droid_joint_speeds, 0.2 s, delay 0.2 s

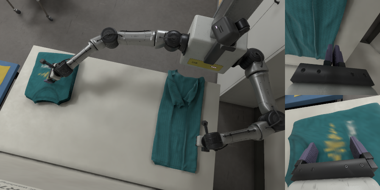R joints 71 84 -82 49 47 -50 -111, 372 -953 77, 11 -79 -60, -99 -14 0, 92. L joints 94 22 -92 87 94 -90 70, 564 59 102, 0 0 -100, -8 100 0, 6. Torso joints 173. Base. Camera 733 -280 1138, -33 -5 -94, -25 97 3

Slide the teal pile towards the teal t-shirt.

[-0.03, 0.13, -0.01, 0.33, -0.10, -0.12, 0.21, 0.02, 0.00, 0.00, 0.00, 0.01, 0.00, 0.00, 0.00, 0.92, 0.000, 0.000, 0.000, 0.00]
